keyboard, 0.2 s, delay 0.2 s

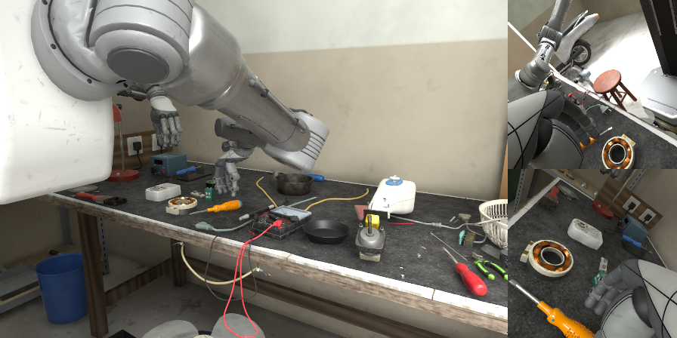R -85 325 1136, 0 100 0, -60 0 80, 42, tips 14 22 134, 25 80 135, 6 80 135, -12 80 132. L -287 178 1195, 1 100 0, -61 0 80, 42, tips 14 -22 134, 25 -80 135, 6 -80 135, -11 -80 131. Camera 389, 0 22 98, 100 1 0

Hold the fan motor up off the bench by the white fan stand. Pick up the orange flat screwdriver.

R> d10 r19 s10 e5 z23 thumb -1 -7 0 index 0 6 0 middle 0 6 0 ring 0 7 0 L> x1
